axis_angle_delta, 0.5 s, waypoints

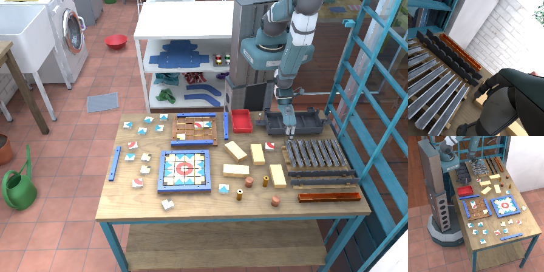R 397 -38 122, 1 6 -100, 97 -25 0, 38, tips 15 10 124, 15 84 126, 6 43 74. Base. Camera 1234 -684 1067, -69 21 -70, 29 96 0

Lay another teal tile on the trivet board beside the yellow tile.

position: -4.0 -5.0 -8.3; rotation: 0.07 -0.05 -1.00 11.9; gripper: 3.8; thumb: 0.0 0.0 0.0; index: 0.0 0.0 0.0; middle: 0.0 0.0 0.0
base: 0.0 0.0 0.0
